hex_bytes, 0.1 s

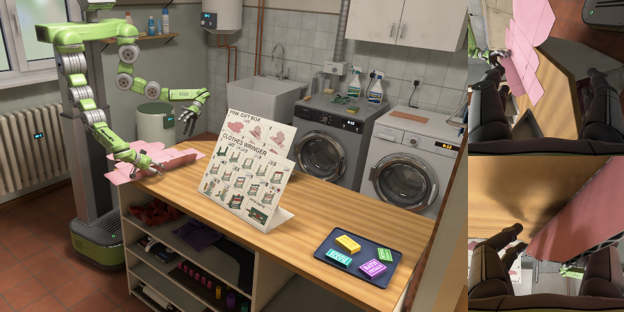R -362 851 1624, 40 65 64, -86 4 50, 73, tips 19 -44 146, 18 44 147, -18 44 147, -18 -45 147. L -266 807 2084, -38 60 -70, 14 79 60, 126, tips 19 74 146, 18 -74 146, -18 -74 146, -18 74 147. Base. Camera 1739, 2 43 90, 100 -4 0

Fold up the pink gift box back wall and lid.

82C80A8238008008006C98008008008008008008008008008008008008809068B98D27F17F500E800800800800800800800800800800800800800800800
